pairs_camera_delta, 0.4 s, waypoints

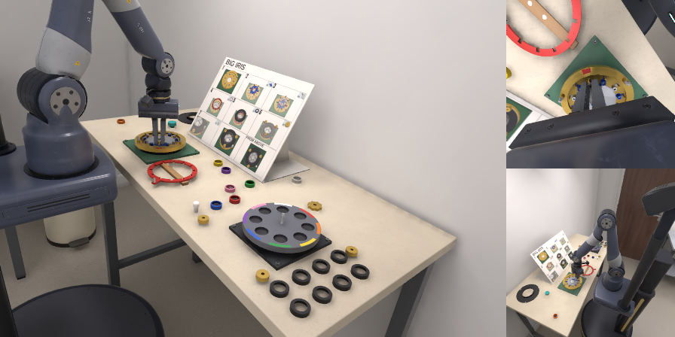R -282 -88 1097, -9 90 42, -98 -2 -18, 8. Base. Camera 468, 9 -90 -43

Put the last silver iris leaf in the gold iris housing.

position x=-1 y=+8 z=+4 grip=-8 | base forward=+0 left=+0 turn_left=+0.0
